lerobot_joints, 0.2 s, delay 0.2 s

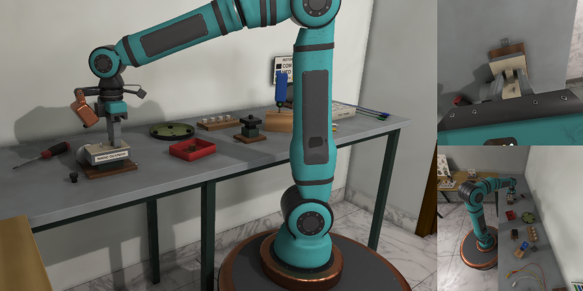R joints -54 0 112 0 68 -36, 397 462 85, 0 0 -100, -100 0 0, 30. Camera -589 780 435, 77 -54 -34, -56 -83 2
{"j1.pos": -53.9, "j2.pos": -0.4, "j3.pos": 111.8, "j4.pos": 0.2, "j5.pos": 68.3, "j6.pos": -36.2, "grip.pos": 27}

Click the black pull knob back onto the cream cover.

{"j1.pos": -56.5, "j2.pos": 1.1, "j3.pos": 106.9, "j4.pos": 0.2, "j5.pos": 71.8, "j6.pos": -33.6, "grip.pos": 35}
